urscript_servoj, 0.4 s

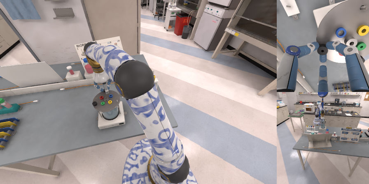R joints -36 27 -11 79 6 74 -113, 504 237 205, -1 0 -100, -73 69 1, 20, tips 0 -19 147, 16 8 146, -15 10 147. Torso joints 527. Base. Head -12 48. Camera 17 135 690, 66 -14 -74, -21 -98 0
servoj([-0.6224, 0.4736, -0.1974, 1.3851, 0.0998, 1.2984, -1.9664])
rq_move(218)
set_thumb([0.000, -0.019, 0.147])
set_index([0.016, 0.008, 0.146])
set_middle([-0.015, 0.010, 0.147])
set_torso([0.527])
set_base([0.000, 0.000, 0.0000])
set_head([-0.2091, 0.8367])

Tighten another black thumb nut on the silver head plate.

servoj([-0.7561, 0.4923, -0.3988, 1.3845, 0.1997, 1.3091, -1.0786])
rq_move(249)
set_thumb([0.000, -0.005, 0.141])
set_index([0.001, 0.000, 0.138])
set_middle([0.000, 0.000, 0.138])
